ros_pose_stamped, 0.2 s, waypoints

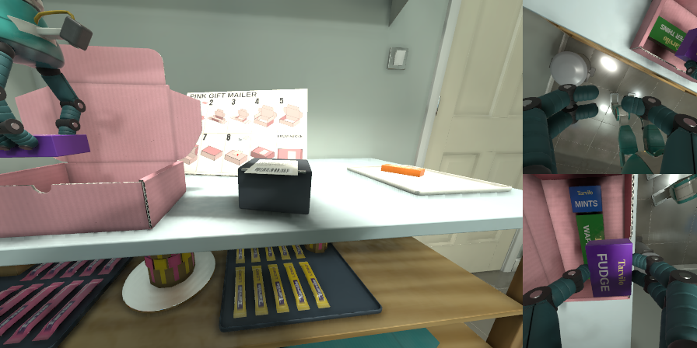R 519 100 929, -1 -1 -100, -93 37 0, 45, tips 0 -30 145, 12 31 147, -12 31 147. L 454 277 989, 14 -10 -98, 0 -99 10, 24, tips 0 21 130, 12 -20 131, -12 -20 131. Base. Head -28 14. Camera 175 -44 934, 86 -46 -24, -47 -88 0
right_pose: {position: {x: 0.5195, y: 0.0995, z: 0.9287}, orientation: {x: 0.559, y: -0.829, z: 0.000, w: 0.004}}
right_gripper: {position: 0.0445}
right_thumb: {thumb_x: 0.0000, thumb_y: -0.0303, thumb_z: 0.1450}
right_index: {index_x: 0.0115, index_y: 0.0312, index_z: 0.1466}
right_middle: {middle_x: -0.0115, middle_y: 0.0314, middle_z: 0.1465}
left_pose: {position: {x: 0.4537, y: 0.2769, z: 0.9893}, orientation: {x: 0.996, y: 0.003, z: 0.071, w: 0.050}}
left_gripper: {position: 0.0238}
left_thumb: {thumb_x: 0.0000, thumb_y: 0.0210, thumb_z: 0.1295}
left_index: {index_x: 0.0115, index_y: -0.0198, index_z: 0.1307}
left_middle: {middle_x: -0.0115, middle_y: -0.0201, middle_z: 0.1309}
base: {forward: 0.0000, left: 0.0000, turn_left: 0.000}
head: {pan: -0.490, tilt: 0.245}

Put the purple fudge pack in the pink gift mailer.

right_pose: {position: {x: 0.5489, y: 0.1100, z: 0.9067}, orientation: {x: 0.559, y: -0.829, z: 0.001, w: 0.001}}
right_gripper: {position: 0.0297}
right_thumb: {thumb_x: 0.0000, thumb_y: -0.0142, thumb_z: 0.1408}
right_index: {index_x: 0.0115, index_y: 0.0176, index_z: 0.1439}
right_middle: {middle_x: -0.0115, middle_y: 0.0184, middle_z: 0.1442}
left_pose: {position: {x: 0.4540, y: 0.2765, z: 0.9894}, orientation: {x: 0.996, y: 0.003, z: 0.071, w: 0.051}}
left_thumb: {thumb_x: 0.0000, thumb_y: 0.0204, thumb_z: 0.1289}
left_index: {index_x: 0.0115, index_y: -0.0200, index_z: 0.1308}
left_middle: {middle_x: -0.0115, middle_y: -0.0203, middle_z: 0.1310}
base: {forward: 0.0000, left: 0.0001, turn_left: 0.000}
